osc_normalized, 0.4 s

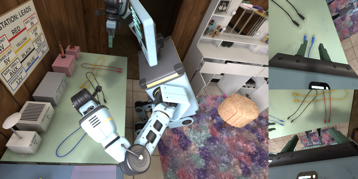R 425 -78 327, 0 0 -100, 0 -100 0, 110. L 446 266 84, -23 -35 -91, -82 57 -1, 40. Base. Camera 349 698 729, -10 -69 -72, -99 1 14

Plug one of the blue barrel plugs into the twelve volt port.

[0.000, 0.000, 0.000, 0.000, 0.000, 0.000, -1.00, -0.032, 0.025, -0.159, 0.000, 0.000, 0.000, 0.45, 0.000, 0.000, 0.000]
